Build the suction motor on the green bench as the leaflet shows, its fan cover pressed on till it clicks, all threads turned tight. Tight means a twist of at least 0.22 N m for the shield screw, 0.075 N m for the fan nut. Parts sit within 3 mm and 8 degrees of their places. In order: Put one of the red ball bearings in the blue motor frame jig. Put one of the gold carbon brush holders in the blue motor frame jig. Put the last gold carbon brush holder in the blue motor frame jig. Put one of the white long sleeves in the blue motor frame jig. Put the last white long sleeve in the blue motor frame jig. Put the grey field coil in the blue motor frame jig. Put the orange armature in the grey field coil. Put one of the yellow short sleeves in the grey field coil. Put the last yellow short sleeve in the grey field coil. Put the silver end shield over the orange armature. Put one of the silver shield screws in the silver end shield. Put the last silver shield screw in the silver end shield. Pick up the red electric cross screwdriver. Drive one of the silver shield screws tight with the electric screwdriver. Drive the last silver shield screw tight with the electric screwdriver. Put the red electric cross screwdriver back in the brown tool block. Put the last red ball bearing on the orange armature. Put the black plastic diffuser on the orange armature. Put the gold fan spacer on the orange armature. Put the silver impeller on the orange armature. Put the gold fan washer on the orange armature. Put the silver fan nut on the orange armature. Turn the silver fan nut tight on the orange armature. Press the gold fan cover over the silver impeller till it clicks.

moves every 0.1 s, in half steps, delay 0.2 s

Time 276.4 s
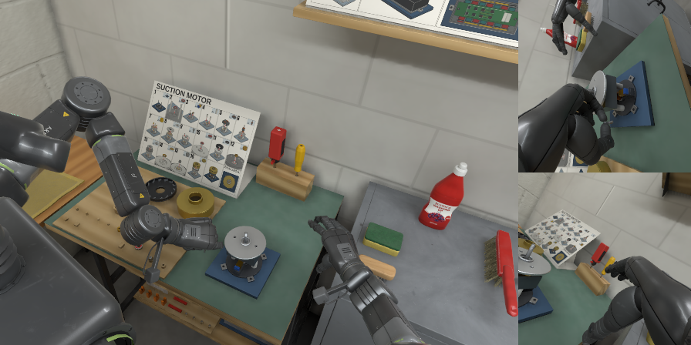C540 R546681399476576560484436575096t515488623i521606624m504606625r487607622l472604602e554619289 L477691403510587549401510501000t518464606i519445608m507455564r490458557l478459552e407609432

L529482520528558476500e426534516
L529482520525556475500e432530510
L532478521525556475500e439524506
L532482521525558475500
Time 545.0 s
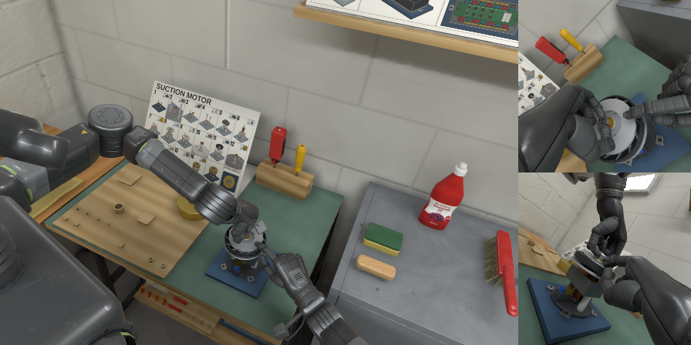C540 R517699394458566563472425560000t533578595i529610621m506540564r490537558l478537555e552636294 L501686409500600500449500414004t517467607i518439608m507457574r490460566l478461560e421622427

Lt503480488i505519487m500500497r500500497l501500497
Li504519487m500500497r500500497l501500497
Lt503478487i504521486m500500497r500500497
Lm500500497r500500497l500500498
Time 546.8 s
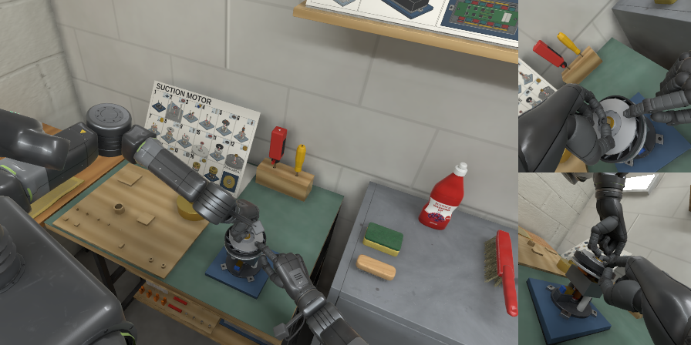C540 R517699394458566563472425560000t533578595i528610621m506540564r490537558l478537555e552636294 L501686409500600501443501418002t518465606i518442608m507455563r490457556l478459551e419622428

L499502503499590498500
L499500503499574498500
L500500500500554500500e479488507
L500500500500538500500
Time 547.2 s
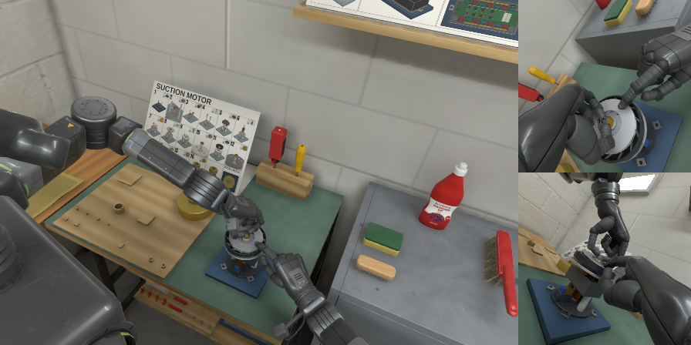C540 R517698394458566563472425560000t533578595i529610621m506540564r490537558l478537555e552636294 L501686410500600500411500455002t518465606i518442608m507455563r490457556l478459551e409620432

Ri497472505 L498502501499522498500
L498502501499512498500
hold
hold
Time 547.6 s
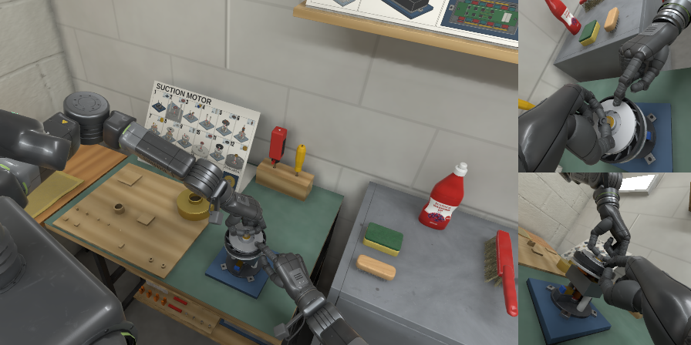C540 R517699394458566563472425560000t533578595i529610621m506540564r490537558l478537555e552637293 L502686410500600500402500482002t518465606i518442608m507455563r490457556l478459551e406618433

hold
L498502501500506500500
L498500501500514500500i505522483
L498500501500526500500
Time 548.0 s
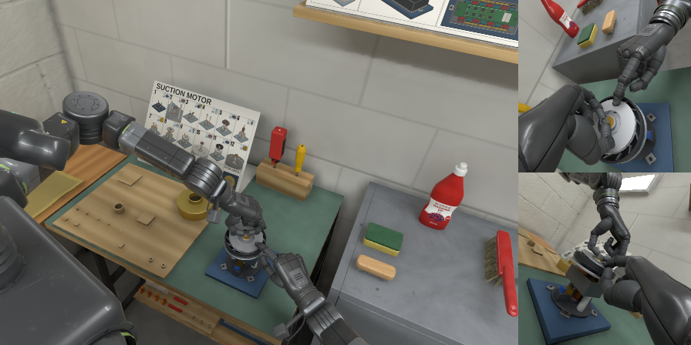C540 R517699394458566563472425560000t533578595i529610621m506540564r490537558l478537555e552637293 L502686410500600500401500484002t518465606i518442608m507455563r490457556l478459551e406618433

L499502498500538500500
L499502498500548500500
L499500498500548500500
L499500498500542500500e502508499
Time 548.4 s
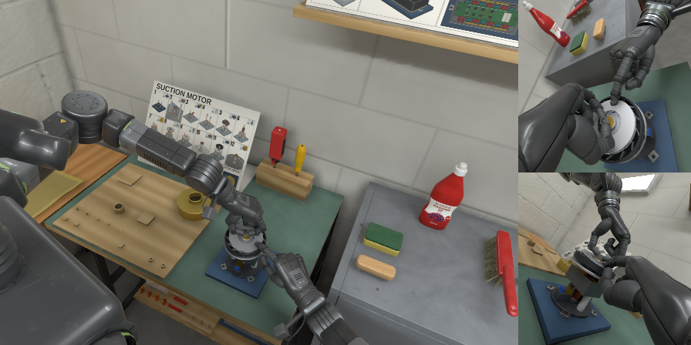C540 R517699394458566563472425560000t533578595i529610621m506540564r490537558l478537555e552637293 L502686410500600500400500501002t518465606i518442608m507455563r490457556l478459551e405618433

L497500499500532500500
Ri497473505 L497500499498518501500
L497500499498508501500
hold
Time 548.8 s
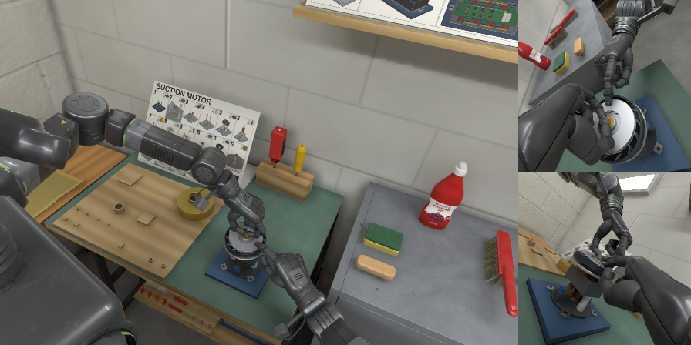C540 R517698394458566563472425560000t533578595i529610621m506540564r490537558l478537555e552636294 L502686410501600500404500529001t518465606i519442608m507455563r490457556l478459551e405619433

R497524499
hold
hold
L497500499500498500500t501489494i503513492
Ri496472505 L496500497500492500500t501500500i500501500
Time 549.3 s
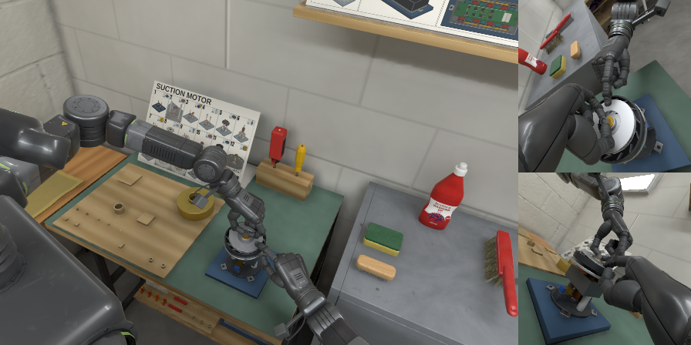C540 R517699394458566563472425560000t533578595i529610621m506540564r490537558l478537555e552636294 L502686409500600500405500532001t518465606i518442608m507455563r490457556l478459551e405620433

L496500500500476500500t500501500i500499500
L496502500501458502500t500502500i500498500
L495502498501442502500t500503501i500498500e498498501
L496502500500432500500t500504502i500498500e494540501
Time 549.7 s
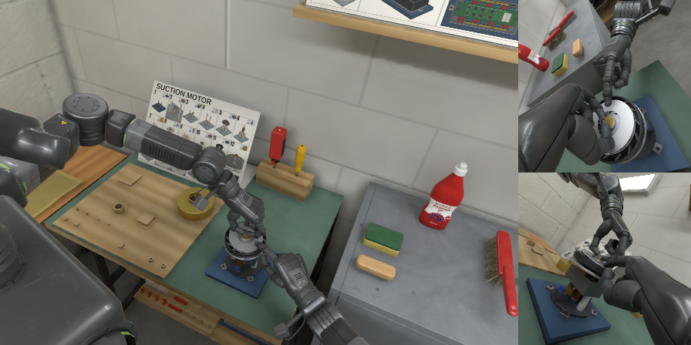C540 R517699394458566563472425560000t533578595i529610621m506540564r490537558l478537555e552636294 L502686409500600500403500525003t518466606i518441609m507455563r490457556l478459551e405619433

L497500504499424498500t500505500i500495499m500501504r500501504l500501502e499566498
L498498505500414500500t500503499m500501506l501502505
L497498504500410500500i500496499m500500506r500502507
L498496501502422499500i499500500m500500506l500501502
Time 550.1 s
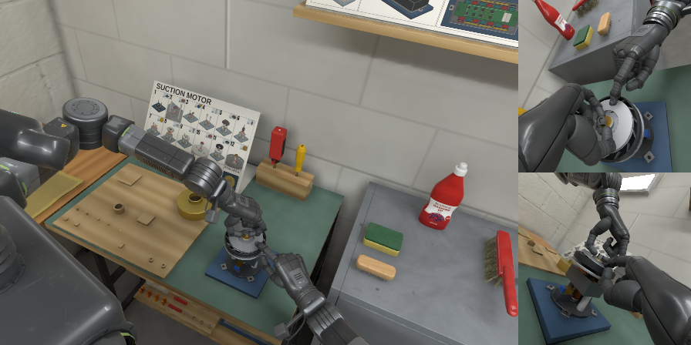C540 R517699394458566563472425560000t533578595i529610621m506540564r490537558l478537555e552636294 L501687409500600500402500481008t518469607i518437608m507455564r490458557l478459552e405624433

L498498501502442499500m500500505r500499503l500500502
L498500501500464500500r500500502
L499500503501482502500i500501500m499500502r500500502
L499500503l500500502
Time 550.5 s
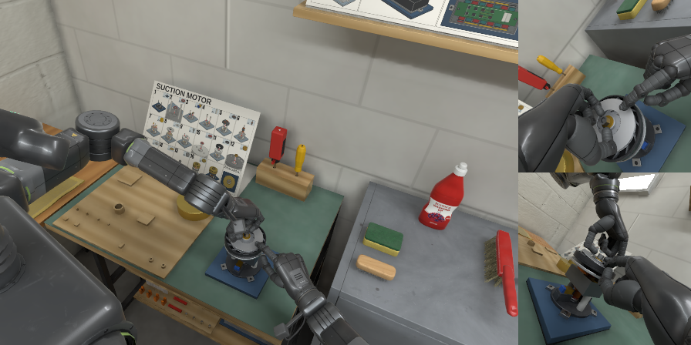C540 R517699394458566563472425560000t533578595i528610621m506540564r490537558l478537555e552636294 L501686409501600500425500434011t518471606i517435608m507456572r490459563l478461556e412629430

Lr500500501
L498500501500500500500m500500501r500501501
Ll501500501
hold
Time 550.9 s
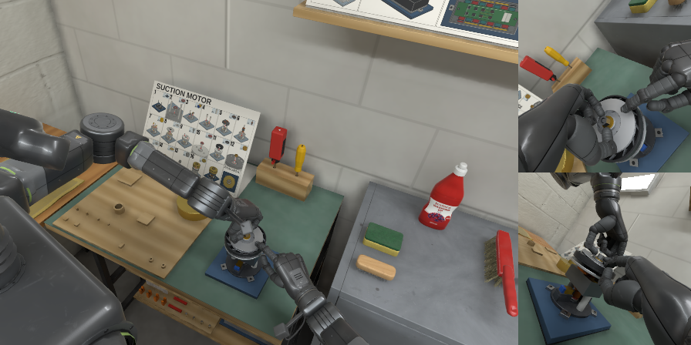C540 R517699394458566563472425560000t533578595i528610621m506540564r490537558l478537555e552636294 L501686409500600500430500428010t518471606i517435608m506456574r490460566l478461559e414629430

L499500503t500495500i501505500
hold
L499500503500498500500i501505500
Li500505500
L499500503500496500500t500499500i500503500
Ri498473505 Lt500502500i500501499
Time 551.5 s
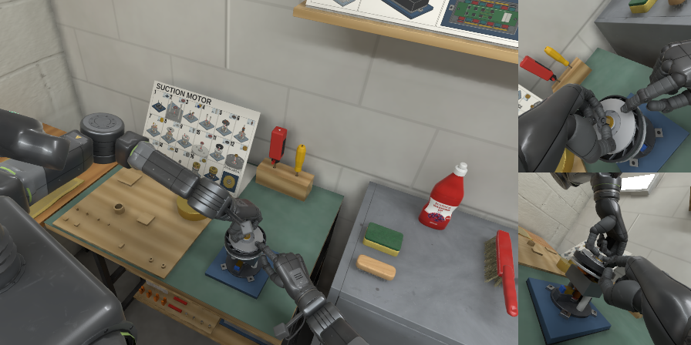C540 R517699394458566563472425560000t533578595i528610621m506540564r490537558l478537555e552636294 L501686409500600500431500428004t518467606i518440608m506456574r490460566l479461559e414629430

Lt501493496i502509495m500500498r500499498l500500499
L498500501t502484490i504516489m500500497r500500497l500500497
Lt502478486i504521485m500500497
Lt502479487m500500497r500500497
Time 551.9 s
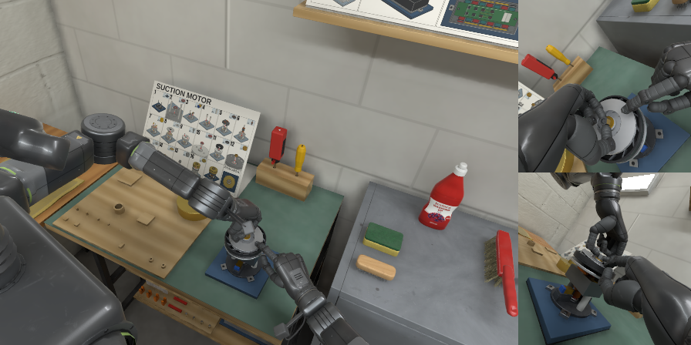C540 R517699394458566563472425560000t533578595i529610621m506540564r490537558l478537555e552636294 L501687409500600501432500427003t518467606i519442607m506456574r490460566l479461559e415629429

Lt502478487i505522485m500500497r500500497l501499498
Lm500500497l501499498
Lm500500497r500500497l501499498
Lt503478485i505522483m500500497l500500498
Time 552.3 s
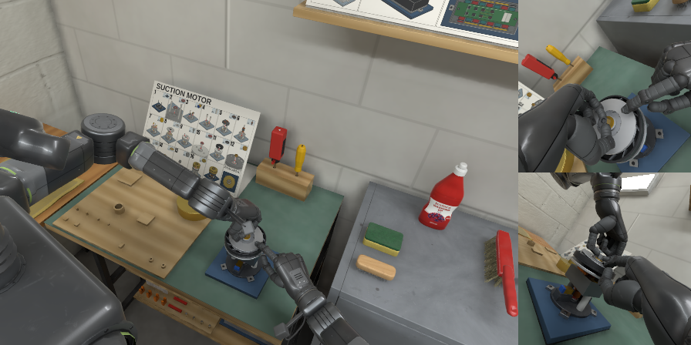C540 R517699394458566563472425560000t533578595i529610621m506540564r490537558l478537555e552636294 L501686409500600501432501427001t518465606i519442608m506456570r490460562l479461556e414629429

L498500501498506501500
Ri497472505 L498500501498514501500m500500497r500499497l500500498
L498500501500528500500
L500500500500540500500
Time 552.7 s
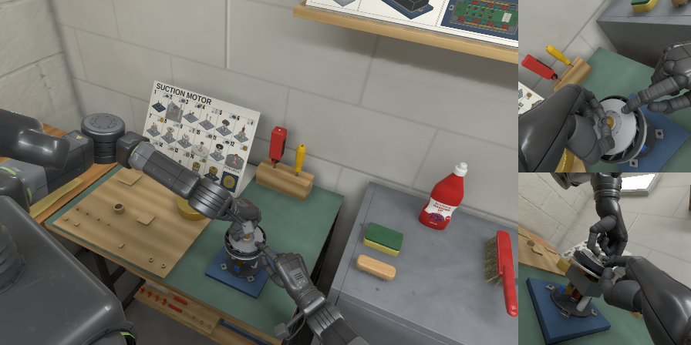C540 R517699394458566563472425560000t533578595i529610621m506540564r490537558l478537555e552636294 L501686409500600500431500428001t518465606i518442608m506456566r490460559l479460553e414629430

L501500502499548498500m500499498r500499499l500499499e468490513
Ri496473505 L501500502499548498500
L500500500500540500500
L500500500498530501500r499498499
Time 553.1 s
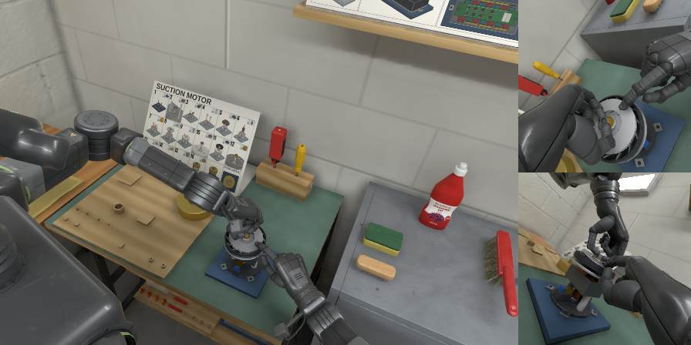C540 R517699394458566563472425560000t533578595i529610621m506540564r490537558l478537555e552636294 L501686410500600500415500447001t519465606i518442608m506456564r490459557l478459552e409628432

L500500500498518501500
hold
Ri497473506
hold
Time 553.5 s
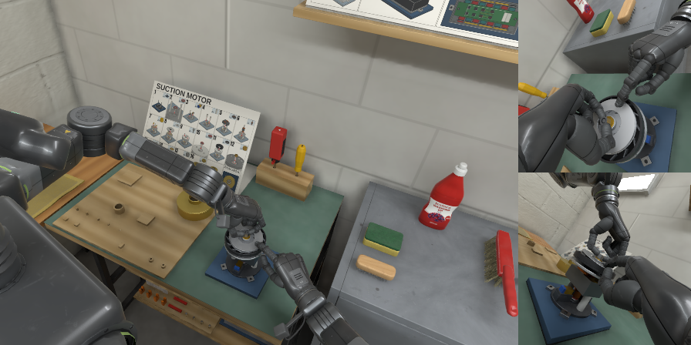C540 R517699394458566563472425560000t533578595i528610621m506540564r490537558l478537555e552637293 L502686410500600500406500467002t519465606i518442608m506455563r490457556l478459551e406627433

hold
hold
L497500499500506500500
L499500498500514500500
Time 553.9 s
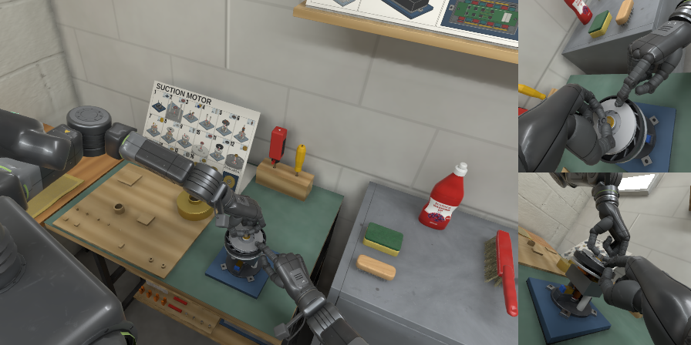C540 R517699394458566563472425560000t533578595i529611621m506540564r490537558l478537555e552637293 L502686410500600500405500467002t519465606i518442608m506455563r490457556l478459551e406627433

L499500498500526500500
Ri497472505 L499500498500538500500t501479486i505523483
L499500498500546500500
L499500498499548498500e496488502
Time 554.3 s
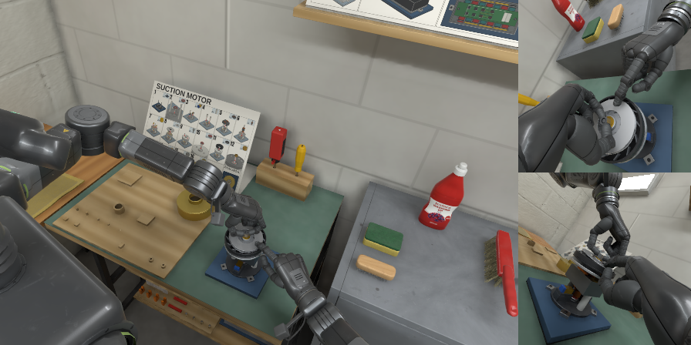C540 R517699394458566563472425560000t533578595i529611621m506540564r490537558l478537555e552637293 L502686410500600500402500479002t519465606i518442608m506455563r490457556l478459551e405627433

Ri497472505 L499500498499542498500
L499500498500532500500
L497500499498518501500
L497500499498508501500
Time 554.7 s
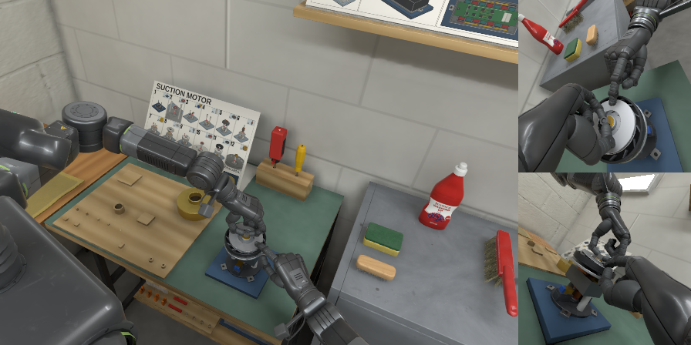C540 R517699394458566563472425560000t533578595i530610621m506540564r490537558l478537555e552637293 L502686410501600500400501510001t519465606i518442609m506455563r490457556l478459551e403625434

hold
hold
Ri495472505 L496500497500496500500t501483490i504518487
L496500497500490500500t500494497i501507496
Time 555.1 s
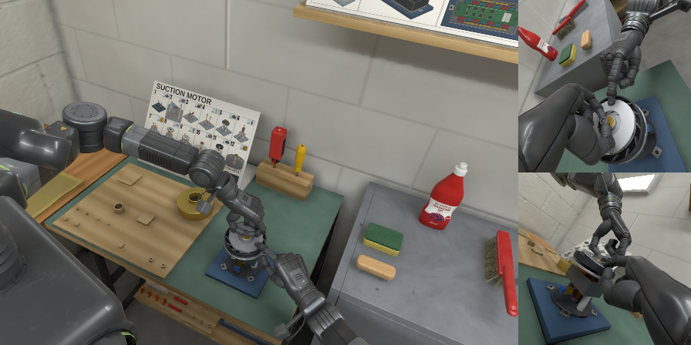C540 R517699394458566563472425560000t533578595i530610621m506540564r490537558l478537555e552637293 L502686410500600500401501515002t519465606i518442609m506455563r490457556l478459551e403625434

L496500497500476500500t500501500i500499500
L495500498499458503500t500502500
L495502498499430503500t501503500i500498500e508542493
L496502500501408502500t501503501i500498500e520564487
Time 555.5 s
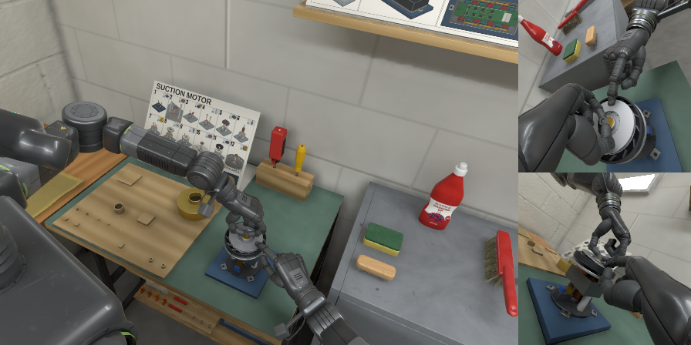C540 R517699394458566563472425560000t533578595i528610621m506540564r490537558l478537555e552637293 L502686409501600500400501504003t518466606i518441609m506455563r490457556l478459551e403625434

L495500503502396499500t500505501i499494499m500500502r500501501l500501501
Ri497472505 L496498505502396499500t499504500m500501506r500501502l500501504
L496498505502412499500t499502500i499496499m500502507r500502506l500501503
L498498505502432499500i500499500m500501507r500501504l501501506
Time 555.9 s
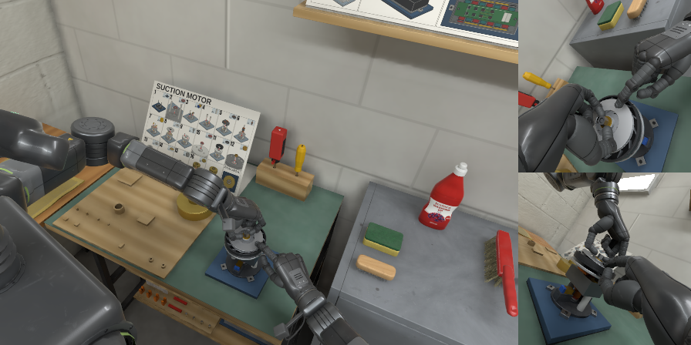C540 R517699394458566563472425560000t533578595i528610621m506540564r490537558l478537555e552636294 L501687409500600500415500447010t519470607i518436608m506455564r490458556l478459552e407633431

L498500505502458499500i500501500m500500506r500501507l501501504
Ri498472505 L499500503500476500500l501501504
Lr500501503
Li500501500m500500501r500500502
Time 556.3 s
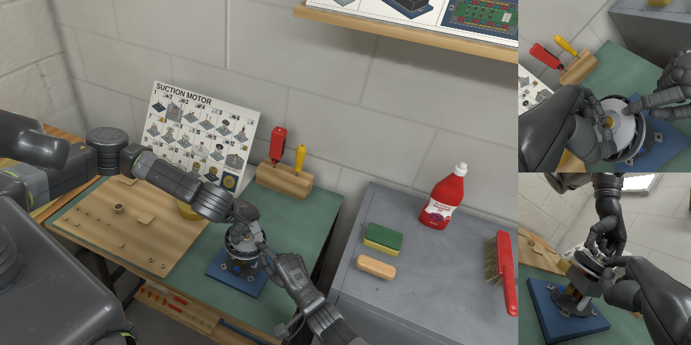C540 R517699394458566563472425560000t533578595i528610621m506540564r490537558l478537555e552636294 L501687409501600500443500418011t518471607i517434608m506457572r490459563l478461558e416637427

hold
hold
L499498503500496500500t500496500i501505500
L499498503500494500500t500495500
L499500503500494500500i501505500
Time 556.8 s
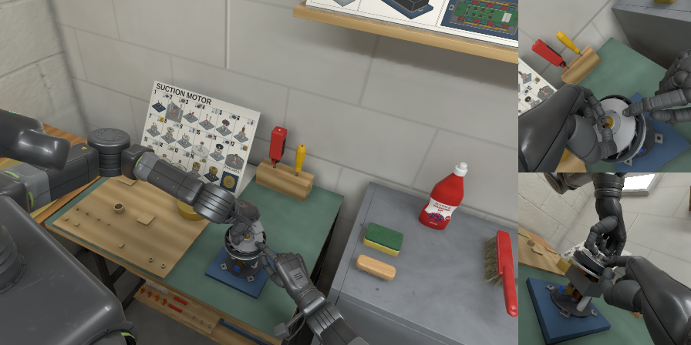C540 R517699394458566563472425560000t533578595i529610621m506540564r490537558l478537555e552636294 L501687409500600500446500416010t518471607i517435608m506457574r490460566l479461559e417637427

L499500503500494500500i500505500
L498500501500494500500t499501500i500505500e508494498
L498500501500494500500t500502499i500501499
Lt501493495i502508495m500500499r500500498l500500499
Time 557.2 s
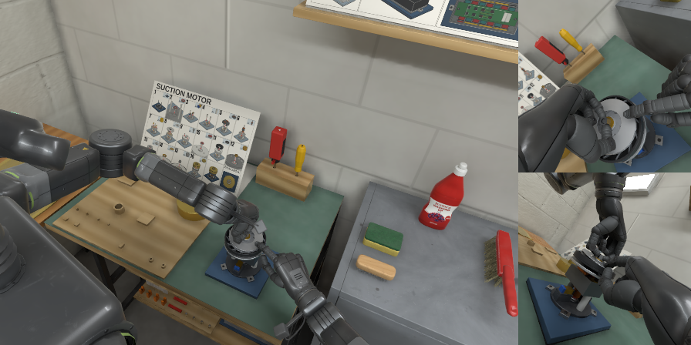C540 R517699394458566563472425560000t533578595i529610621m506540564r490537558l478537555e552636294 L501686409500600500449500414003t518467607i518441609m506457574r490460566l479461559e418637426

Lt502483490i504516489m500500497r500500497l501500498
Lt503478487i505521485l501500497
Lm500500497r500500497
Lt502478486i505522484m500500497r500500497l501499497
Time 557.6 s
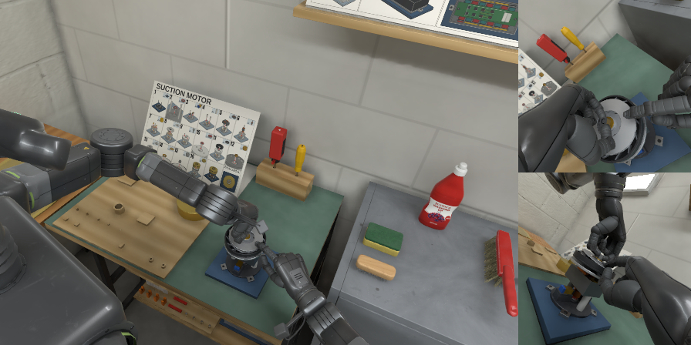C540 R517699394458566563472425560000t533578595i529610621m506540564r490537558l478537555e552636294 L501687409500600500451500413002t518466605i518442608m506457572r490460564l479461558e419636426

Li505523484m500500497
Ri497473505 Lm500500497r500500497l500499498
L499500503500502500500i505523483m500500497l500500498
L499500503500508500500m500500497r500499497l500500498
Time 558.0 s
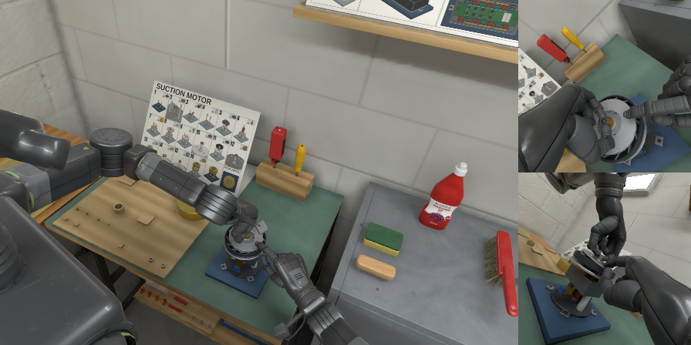C540 R517699394458566563472425560000t533578595i529610621m506540564r490537558l478537555e552636294 L501686409500600500451500413001t518465606i519442608m506457568r490460561l479460555e419636426

L499500503500520500500
L499500503500534500500m500499497r500499498l500499498
L499500503498544501500
L499500503498548501500
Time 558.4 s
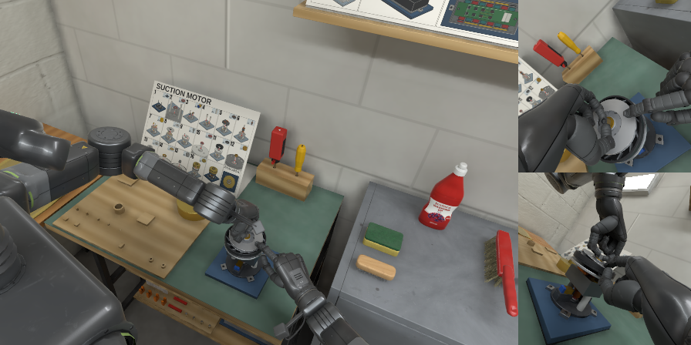C540 R517699394458566563472425560000t533578595i529610621m506540564r490537558l478537555e552636294 L501686409500600501443501418001t518465606i518442609m506457565r490459558l479460552e418636427

L500500500500544500500m500499499r500499499l500499499
L500500500499536498500e475490512
L498500501499524498500
L498500501498514501500
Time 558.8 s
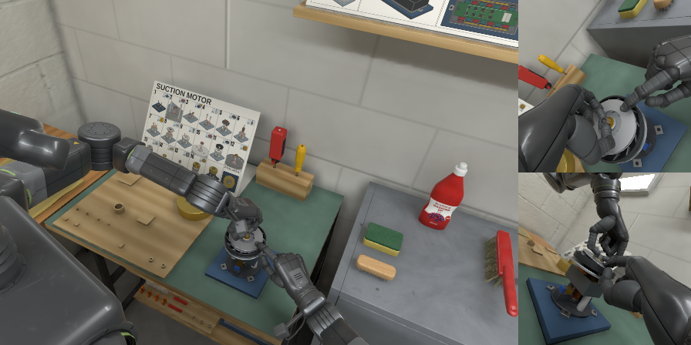C540 R517699394458566563472425560000t533578595i529610621m506540564r490537558l478537555e552636294 L501686410500600501421500439002t519465606i518442609m506455563r490458557l478459551e411635430

hold
hold
hold
hold
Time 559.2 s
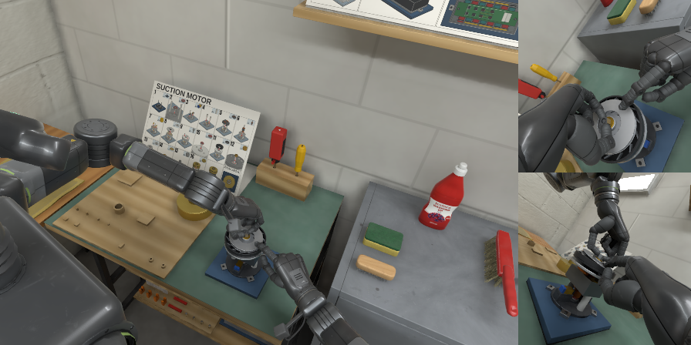C540 R517699394458566563472425560000t533578595i529610621m506540564r490537558l478537555e552637293 L501686410500600500416500446002t519465606i518442609m506455562r490458556l478458551e409634431

hold
L498500501500506500500
L498500501500514500500
L500500500500526500500
L500500500500538500500
L500500500499548498500
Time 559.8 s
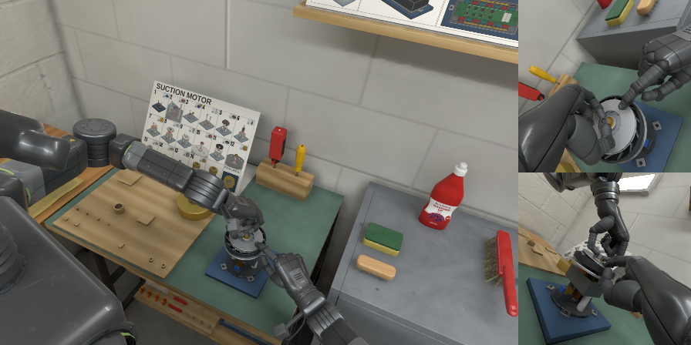C540 R517699394458566563472425560000t533578595i529610621m506540564r490537558l478537555e552637293 L501686410500600500414500449002t519465606i518442609m506455562r490458556l478458551e408634431

L500500500499550498500
L500500500500542500500
L497500499500530500500e495486503
L497500499500518500500t502479486i506523481r499499499
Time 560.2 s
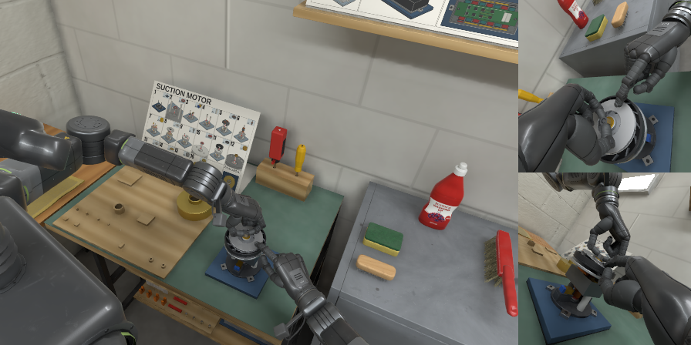C540 R517699394458566563472425560000t533578595i529610621m506540564r490537558l478537555e552637293 L502686410500600500403500476002t518465606i518442609m506455562r490458556l478458551e404633433

hold
L497500499498504501500
hold
hold
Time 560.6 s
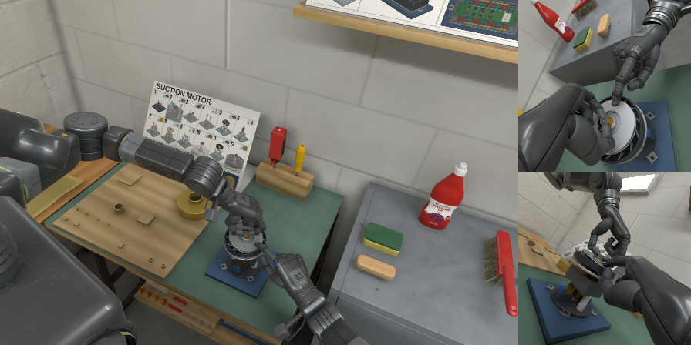C540 R517699394458566563472425560000t533578595i530610621m506540564r490537558l478537555e552636293 L502686410500600501400500491002t519465606i518442609m506455562r490457556l478458550e403631433

Ri496473505
hold
L497500499500502500500
Ri495474505 L497500499500508500500
L497500499500520500500
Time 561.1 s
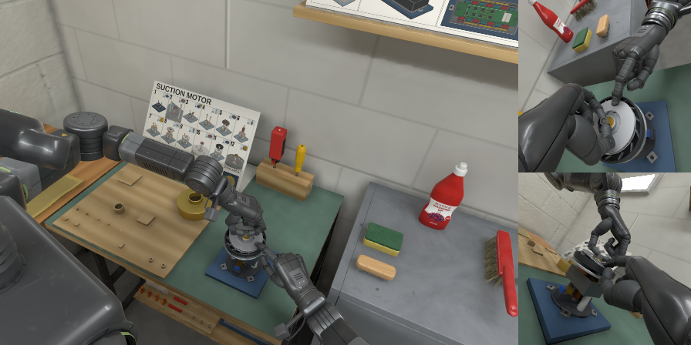C540 R517699394458566563472425560000t533578595i529610621m506540564r490537558l478537555e552636293 L502686410500600500400500492002t519465606i518442609m506455562r490457556l478458550e403631433

L497500499500534500500
L499500498500544500500
Ri496473505 L498500496500550500500
L498500496500546500500
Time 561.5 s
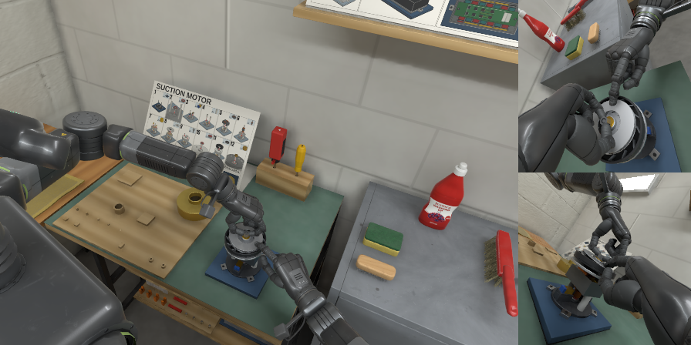C540 R517699394458566563471425560000t533578595i529610621m506540564r490537558l478537555e552636294 L502686410500600500400500508002t519465606i518442609m506455562r490457556l478458550e403631433

L496500497500538500500
L496500497500526500500
L496500497498514501500
L495500498498506501500
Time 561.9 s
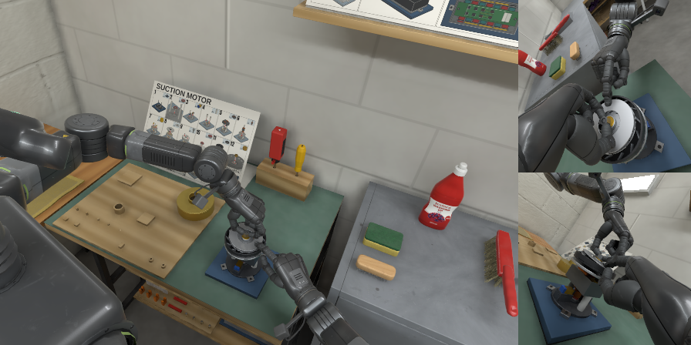C540 R517699394458566563471425559000t533578595i529610621m506540564r490537558l478537555e552636293 L502686410501600500406500535002t519465606i518442609m506455562r490457556l478458550e404632433

hold
L496500497t500480487
hold
hold
hold
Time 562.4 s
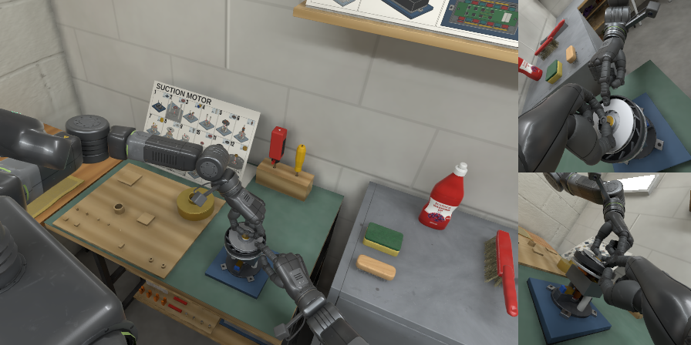C540 R517699394458566563471425559000t533578595i529610621m506540564r490537558l478537555e552636294 L502686410500600500408500539001t520465606i518442609m506455562r490457556l478458550e404632432

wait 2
R497528499
R497532499
R498532501i496472506 Lt499480488i506523480
R498530501
Ri495469507
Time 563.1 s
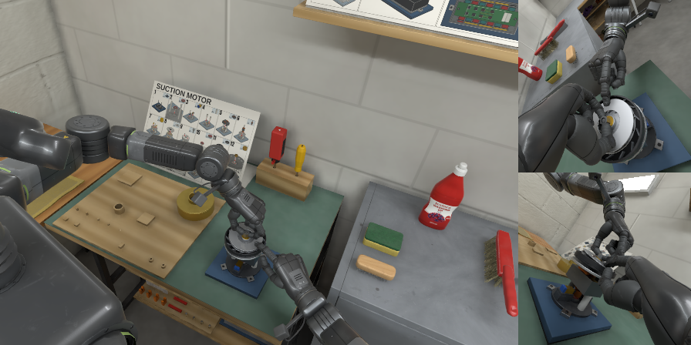C540 R517699394458565563472425559000t533578595i529612620m506540564r490537558l478537555e552637294 L502686410500600500408500539001t520465606i518442609m506455562r490457556l478458550e404632432

Ri495468507
Ri495467507
L496500497500500500500t499488494i503515490
L496498497500496500500t500499499i500502499
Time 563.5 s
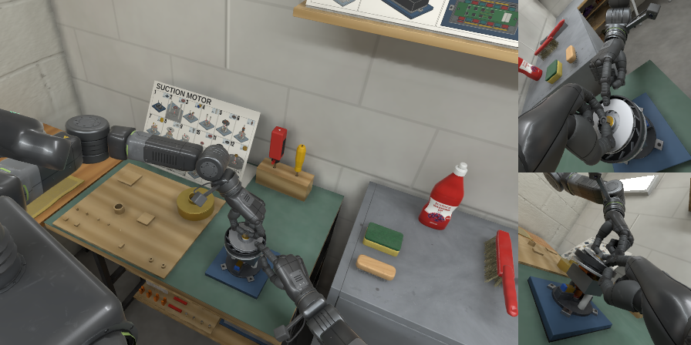C540 R517700394458565563472424559000t533578595i529614620m506540564r490537558l478537555e552637294 L502686410500600500408500539001t519465606i518442609m506455562r490457556l478458550e404632432

Ri495466507 L496498497500484500500t500501500i500499500
L495500498500464500500t500502500i499499500
L496500500500444500500t500502500i500498499e489496504
Ri496465507 L496500500500428500500t500503501e491534496
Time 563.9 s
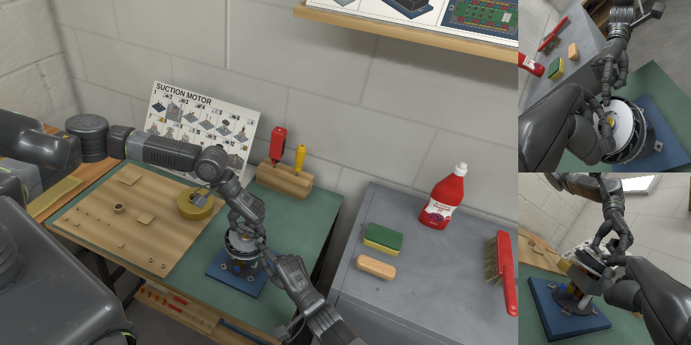C540 R517700394458565563472424559000t533578595i529614620m506540564r490537558l478537555e552637294 L502686409500600500405500532004t519466606i518441609m506455562r490457556l478458550e404632433

L496500502500416500500t500504501i500494499m500501504r500501502l500501501e502574483
L496500505500404500500t499503501m500501506r500502506l501502505e519578476
Ri497465506 L497500506500394500500t499502499r500501505l500501504
L498498505502402499500t499500499i500500499m500500506r500501503l501501506
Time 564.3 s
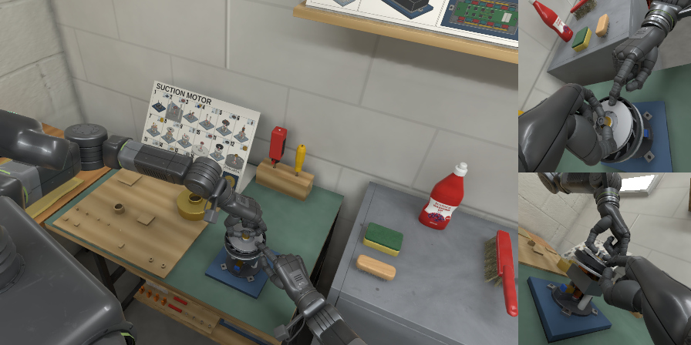C540 R517699394458565563472424559000t533578595i528613620m506540564r490537558l478537555e552637294 L501687409500600500402500482009t519470607i518436608m506456565r490458557l478459551e402638432

L499498503502420499500m500500505r500500502
L499498503502444499500i500501500m500501505r500500502l501501504
L497500504501468502500r500500502l500500502
L498500505501486502500r500500502
